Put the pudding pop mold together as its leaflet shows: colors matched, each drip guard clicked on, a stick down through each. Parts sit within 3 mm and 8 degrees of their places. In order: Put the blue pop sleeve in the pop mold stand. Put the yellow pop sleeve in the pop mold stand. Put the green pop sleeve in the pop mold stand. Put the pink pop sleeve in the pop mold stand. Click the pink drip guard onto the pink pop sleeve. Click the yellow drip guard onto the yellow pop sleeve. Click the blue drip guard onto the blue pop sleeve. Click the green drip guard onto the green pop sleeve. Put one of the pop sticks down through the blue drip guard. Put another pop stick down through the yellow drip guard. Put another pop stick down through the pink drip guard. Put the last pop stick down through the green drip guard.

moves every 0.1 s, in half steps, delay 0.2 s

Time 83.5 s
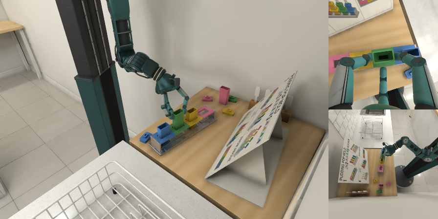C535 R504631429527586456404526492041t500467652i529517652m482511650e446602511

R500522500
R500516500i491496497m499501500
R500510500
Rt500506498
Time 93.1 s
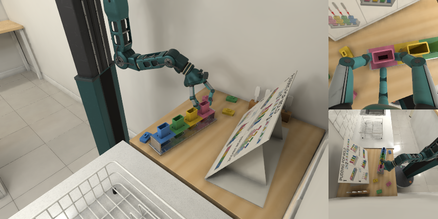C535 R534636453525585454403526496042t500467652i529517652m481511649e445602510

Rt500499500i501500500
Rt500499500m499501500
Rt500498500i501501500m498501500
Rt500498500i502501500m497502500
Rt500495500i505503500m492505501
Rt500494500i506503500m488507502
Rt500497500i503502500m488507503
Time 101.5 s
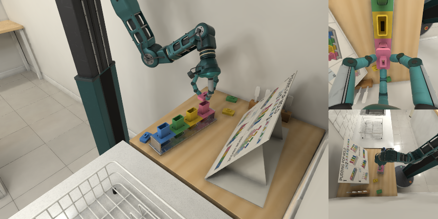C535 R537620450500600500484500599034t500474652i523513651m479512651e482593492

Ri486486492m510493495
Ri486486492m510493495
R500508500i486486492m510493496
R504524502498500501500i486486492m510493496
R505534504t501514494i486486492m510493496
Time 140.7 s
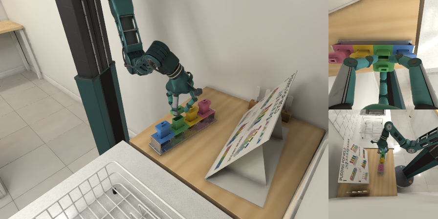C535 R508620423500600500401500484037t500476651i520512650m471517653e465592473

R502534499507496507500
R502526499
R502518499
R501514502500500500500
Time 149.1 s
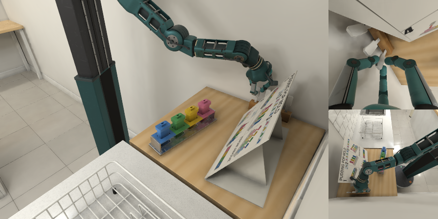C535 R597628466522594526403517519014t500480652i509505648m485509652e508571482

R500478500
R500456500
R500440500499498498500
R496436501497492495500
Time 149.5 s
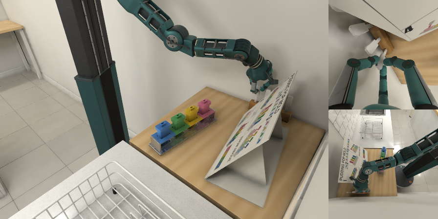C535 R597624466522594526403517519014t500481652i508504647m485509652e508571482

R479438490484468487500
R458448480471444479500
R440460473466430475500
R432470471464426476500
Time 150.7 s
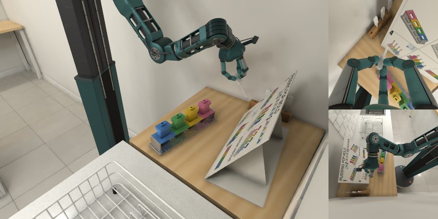C535 R565601451542591498465514407014t500481652i508504647m485509652e490582474

R422480471434478456500t500508496m508494496
R429482473426478463500m508494496
R441488477423478475500m508494496
R449492479419478487500m509493496
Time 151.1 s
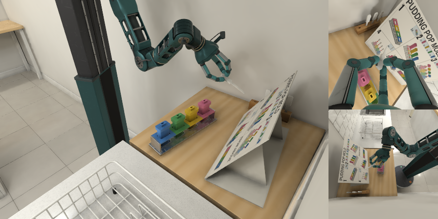C535 R550596444569566471482477404013t500481651i508504647m485509652e472594483

R456494482417478499500t500507497m509493495
R462496483417478510500m509493495
R467498486421476522500m509493495
R470500489422476531500m509493495
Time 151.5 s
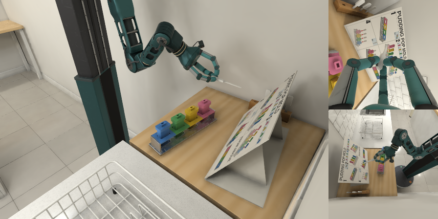C535 R540594439578541452494428430013t500481651i508504647m485509652e461599493

R473500489427476538500m509493495
R475500488431476544500m509493495
R477500487436476551500m509493495
R475502488436476555500m509493495
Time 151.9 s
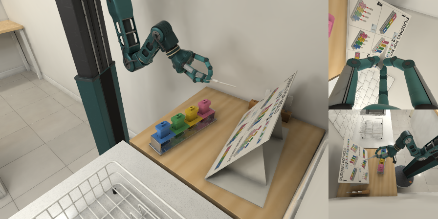C535 R534593437578534447525406477013t500481651i508504647m485509652e458601498

R475502488441478559500m509493495
R472500487447478565500m509493495
R471500486453480570500m509493495
R470500484460480573500m509493495
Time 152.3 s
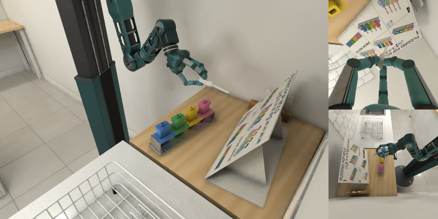C535 R529594434571542444562425522013t500481651i508504647m485509652e460601500

R465502480470480576500m509493495
R457502476479480580500m509493495
R445504469493478582500m509493495
R432504464508472579500m509493495
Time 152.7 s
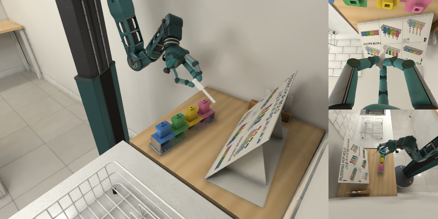C535 R521595430552563442585473546013t500481651i508504647m485509652e466599497

R418506454523462569500m509493495
R407508449532452561500m509493495
R407508452528444549500m509493495
R416508458519440535500m509493495
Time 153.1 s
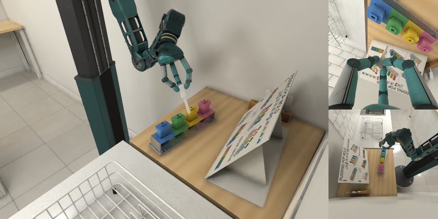C535 R504597422526589462574507567013t500481651i508504647m485509652e470596487

R433506468504444524500m509493495
R455502480493454514500m509493495
R477502494491474508500m509493495
Rm509493495
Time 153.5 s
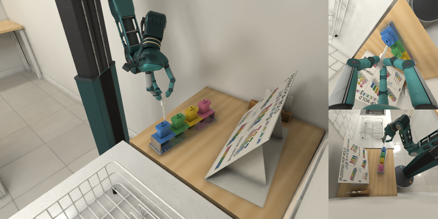C535 R491598416520595477545512589013t500481651i508504647m485509652e466595481

Rm509493495
Rm509493495
R501500497m509493495
Rm509493495
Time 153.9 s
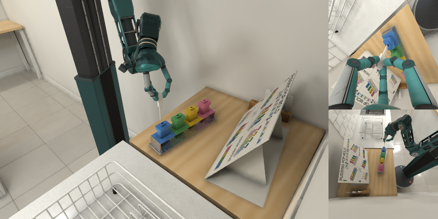C535 R489598415519595476538516591013t500481651i508504647m485509652e463596483

R500502500502500499500m509493495
R506506501503500498500m509493495
R507510500504502499500m509493495
R504510499m509493495
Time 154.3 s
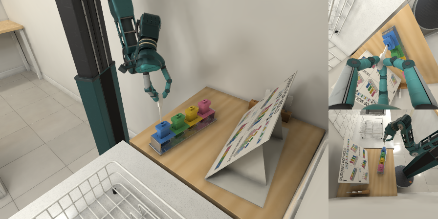C535 R489599415520595477538515591013t500481651i508504647m485509652e463596482

R502510499502502499500m509493495
R500512500m509493495
R498512501m509493495
R498514501m509493495
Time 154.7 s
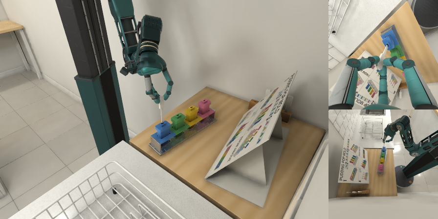C535 R490601415520595478539513591013t500481651i508504647m485509652e463596483

R500510500m509493495
Rm509493495
Rm509493495
Rm509493495
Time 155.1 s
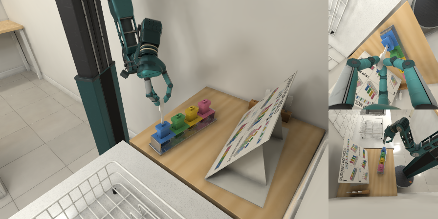C535 R490603415520595478539513591013t500481651i508504647m485509652e462597484

Rm509493495
R501508502m509493495
R501524502m509493495
R500538500m509493495
R500546500m509493495
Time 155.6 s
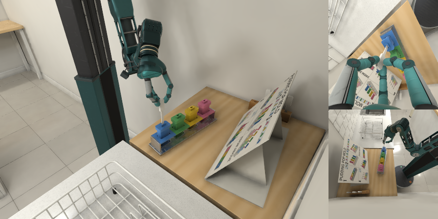C535 R490605415520596478539513591013t500481651i508504647m485509652e461598486

R500548500m509493495
R498546501m509493495
R500536500m509492495
R500528500m509492495
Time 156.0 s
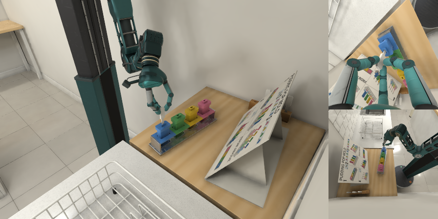C535 R490615415520596478539513591013t500481651i508504647m485509652e458599491

R500518500m509492495
Rm509492495
Rm509492495
Rm509492495
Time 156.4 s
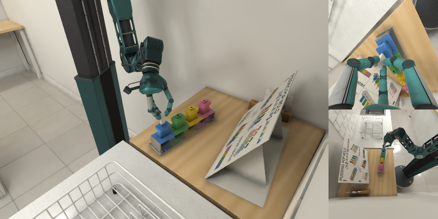C535 R490619415520596478539513591013t500481651i508504647m485509652e457600493

Rm509492495
Rt500503499m505496498
Rt500501500m501500500
Rt500499500i501501500m499500500
Rt500499499i502501500m499501499
Rt500498499i503502500m498501499
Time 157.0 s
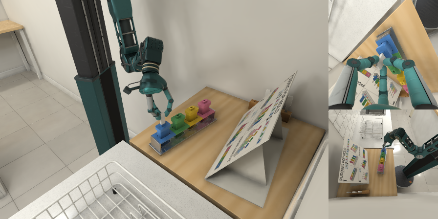C535 R490619415520595478539513591015t500480652i508504647m483510653e457600493

Rt500498500
hold
Ri504502502m498501501
R503484501t500494501i511506504m493504501
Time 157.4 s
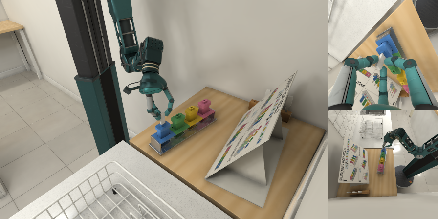C535 R490619415520595478539513591020t500478651i511506647m482510652e457600493

R504454502502500499500t500489501i516509504m490506501
R526440514503502493500i514508503m491505500
R559454533504506485500
R587478550505510479500
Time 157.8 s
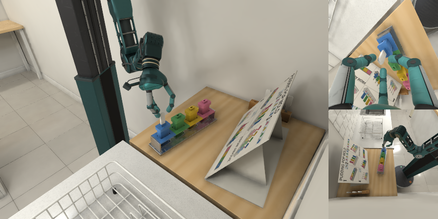C535 R492611416522595478540512591043t500468653i524514652m473515653e459599489

R600492555507510478500i502501501
R603500558507510478500
R601502557507510478500
R601500557507510478500
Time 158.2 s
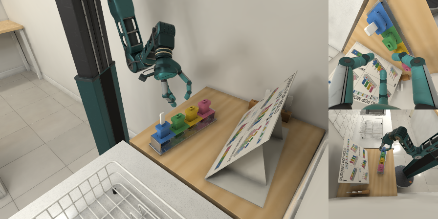C535 R511609427534592480547502588049t500467653i528516653m471517653e465598491

R600500555507510478500
R600500555506510477500
R600502555506510477500
R601504557506508477500
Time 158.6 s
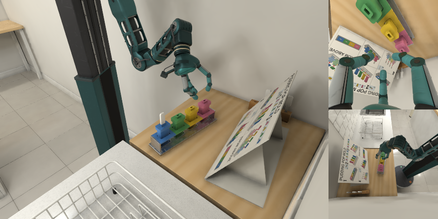C535 R533609438546587480553491584050t500467653i529516653m471517653e472597493

R600510558507508478500
R595524554507510478500
R593540551506510477500
R589554549506510477500
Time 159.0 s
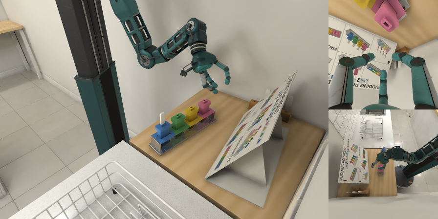C535 R554611450557579480557479580050t500467653i528516653m471517653e478595497

R587558550506508477500
R586560548506508477500
R587562550506510477500
R584562549507510478500
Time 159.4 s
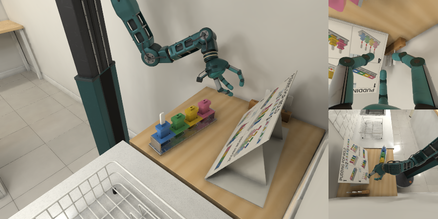C535 R572622460568570479557467575050t500467653i528516653m471517653e482594501

R582560546507510478500
R570552539506508481500
R556540532504506485500
R537526519503502491500
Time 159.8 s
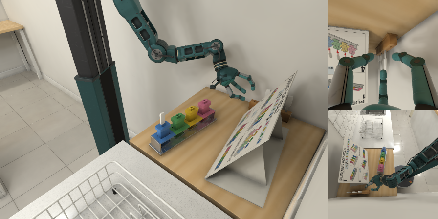C535 R589634469576560476557455569050t500467653i528516653m471517653e490591504

R516512506
R503502501
R498498501500500500500
hold
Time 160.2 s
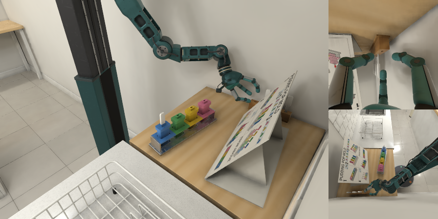C535 R594637472578557476556452568050t500467653i528516653m471517653e493589504

R500500500
R508508497
R523520491
R529528490
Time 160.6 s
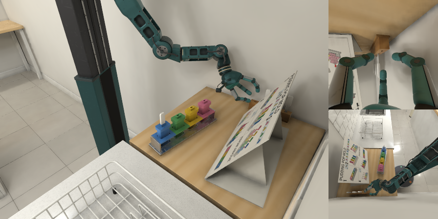C535 R594638472578557476556452568050t500467653i528516653m471517653e494588504

R528532491
R517530493
R508524497
R500516500
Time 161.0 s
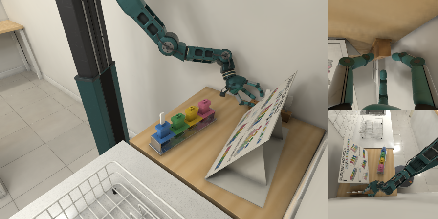C535 R600644470578557476556452568050t500467653i528516653m471517653e501583503

R498508501
hold
hold
Rt500506500i494497500m505497500
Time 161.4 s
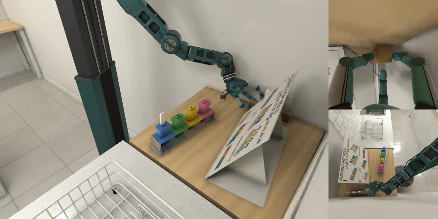C535 R600646470578557476556452568050t500467653i528516653m471517653e503581503

Rt500511500i490494500m510494500
Rt500503499i496497498m504498499
Rt500507497i490494496m509495496
Rt500510496i487492494m512493494
Rt500513496i486492494m514492494
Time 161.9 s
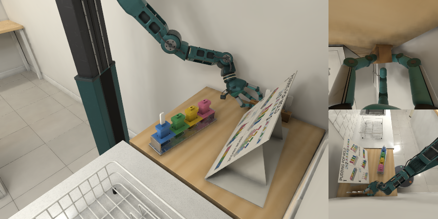C535 R600646470578557476556452568034t500473652i522512652m479512651e503581503

Rm509495496
Rm504498499
Ri487492494
hold
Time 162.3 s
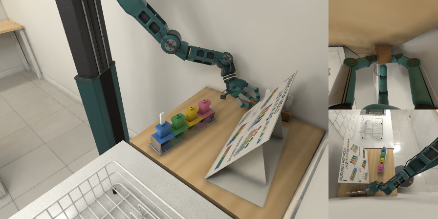C535 R600646470578558476556452568022t500475652i520512651m491505646e503581503

hold
R486500505500498500500
R470500509500494500500
R456500513500492500500
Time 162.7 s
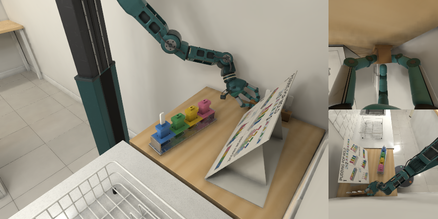C535 R599646470578557476556452568022t500475652i520511651m491505646e502582503

R453498513500490500500
R453498513499490498500
R452500511499490498500
R455500511502490499500
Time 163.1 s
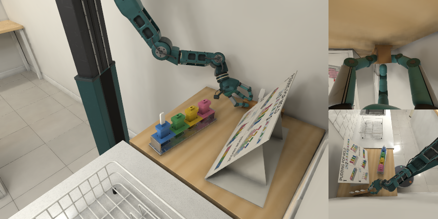C535 R590646473580558481551452571022t500476652i520511651m491505646e489591504

R453500510502490499500i488492495
R453500510500490500500
R452500508500492500500
R457500508500492500500
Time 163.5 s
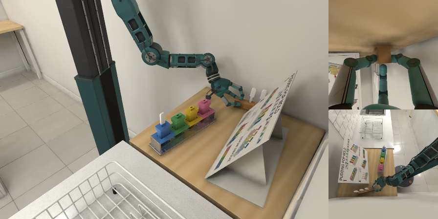C535 R580646475581558487546452575022t500476652i520511652m491505646e477597505

R463500506500492500500
R478500503
Ri488492494
R500500500i488492494
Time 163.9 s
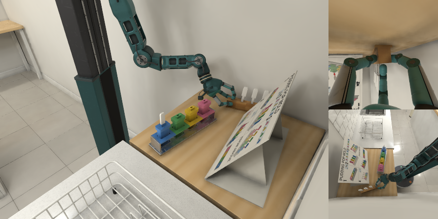C535 R573646477581558491542452577021t500476652i520511652m491505646e468599506

Ri488492494
Rt500508497i491494496
Rt500503499i497498499
Rt500499500i501500500
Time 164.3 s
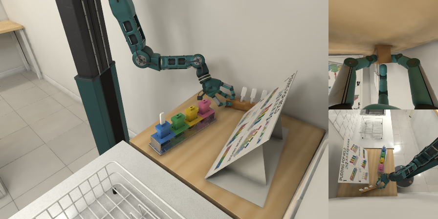C535 R573646477581558491542452577022t500476652i520511652m491505646e468599506

Rt500499500m499501500
Rt500498500i501501500m498501501
Rt500498500i502501500m497502501
Rt500494500i505503500m492505502
Rt500493500i506504500m486508504
Rt500496500m486508504
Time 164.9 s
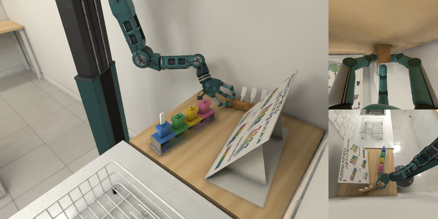C535 R573646477581558491542452577028t500472652i523513652m489506647e468599506

Rm489506503
R500494500t500503500i498499500m499500502
R498468501497498499500t500505500i496498500m502499501
R494440502494492502500
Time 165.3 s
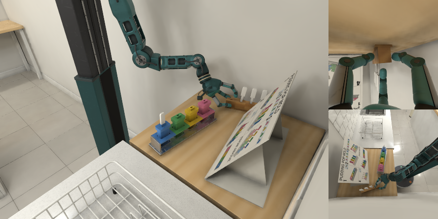C535 R573646477581558491542452577046t500467652i528516652m475515651e468599506

R472420505483478507500t500504500i496498500m502499500
R447416507470462513500t500501500m502499500
R427420511462454516500t500505498i493496497m507496497
R421422512459452518500t500501500i499500500m501500500
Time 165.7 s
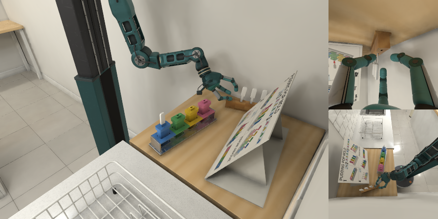C535 R569634477580560495535460585037t500473652i524514652m477513652e463601506

R425426510457454519500t500504499i495497498m505497498
R446434505455456519500t500499501i502501502m497502502
R508460490453460520500t500501500i498499500m502499500
R570484474451462521500t500499501i502501501m497502501
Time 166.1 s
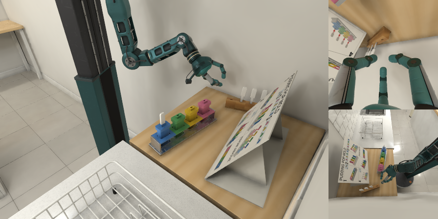C535 R554618480572569501508490599029t500476651i520511651m482511651e453602508

R607498466450464522500
R613502467450466522500i502501501m497502501
R607500469450470522500
R595498472453474520500
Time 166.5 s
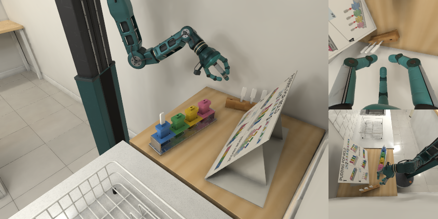C535 R567615475561579493480523595032t500475652i521512652m479512652e471599505

R575496478460478515500
R556498483469484511500
R533500492482492505500
hold
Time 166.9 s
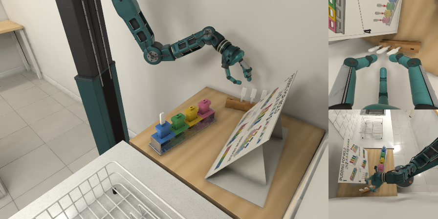C535 R585614469552583478460546579034t500475652i522513653m478513652e486593504

hold
hold
hold
hold
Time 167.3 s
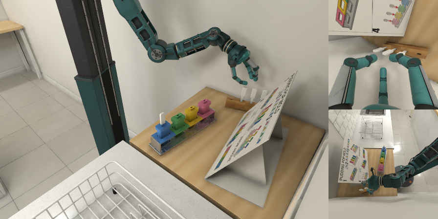C535 R588614468551582475457550576034t500475652i522513653m478513652e487592504

R518518483500498500500
R533536470
R528552474
R513556491
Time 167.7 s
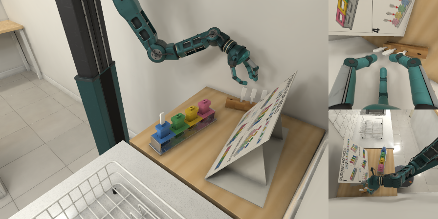C535 R589617466552582476457550575034t500475652i522513653m478513652e489591502

R503548508
R500532517
R499516513500498500500
hold
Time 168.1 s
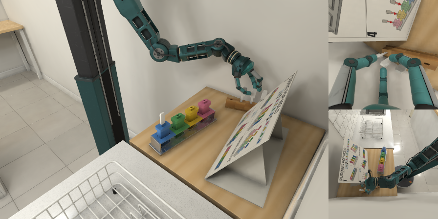C535 R592627465552582476457550575034t500475652i522513653m478513652e489591503

hold
Rt500503500i497498500m502499500
Rt500505500i495497500m504497500
Rt500505500
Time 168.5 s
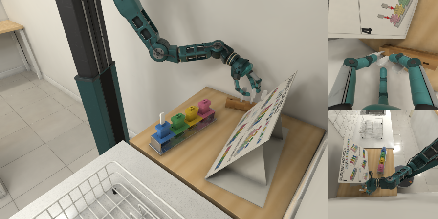C535 R592628466552582476456550575034t500475652i522513653m478513652e489591503

Rt500505500i495497500m505497500
Rt500505500i495497500m505497500
Rt500505500i495497500
Rt500505500i495497500m505497500
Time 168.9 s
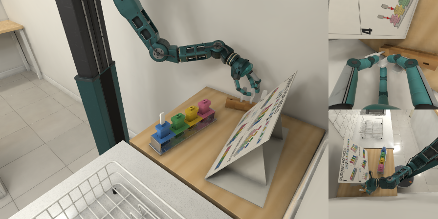C535 R592628466552582476456549575021t500481652i516509653m483510653e489591503

Rt500505500i495497500m505497500
Rt500505500i495497500m505497500
Rt500502499i497498498m503498498
Rt500505497i492496495m509495495
